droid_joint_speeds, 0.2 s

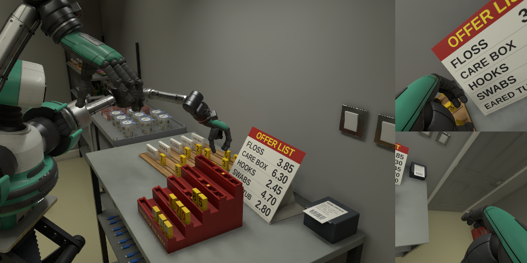R joints 137 44 -66 82 -93 115 -143, 455 -235 499, 0 0 -100, 100 0 0, 96, tips 15 -12 123, 21 106 124, 4 106 125, -13 107 122, -28 104 102. L joints 123 48 -111 82 71 -78 73, 642 326 173, -1 0 -100, -79 -62 0, 32, tips 15 -23 124, 24 -70 126, 6 -70 125, -10 -40 66, -21 -40 59. Torso joints 216. Base. Camera 698 -833 660, -11 93 -34, 99 11 -1

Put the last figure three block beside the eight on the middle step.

[0.03, -0.03, 0.00, -0.05, -0.01, 0.01, -0.02, 0.00, 0.000, 0.000, 0.000, 0.000, 0.000, 0.000, 0.000, 0.000, 0.000, 0.000, 0.000, 0.000, 0.000, 0.000, 0.000, -0.13, 0.24, -0.12, -0.27, -0.06, 0.34, -0.24, 0.66, 0.000, 0.000, 0.000, 0.000, 0.000, 0.000, 0.000, 0.000, 0.000, 0.000, 0.000, 0.000, 0.000, 0.000, 0.000, -0.011, 0.000, 0.000, 0.00]
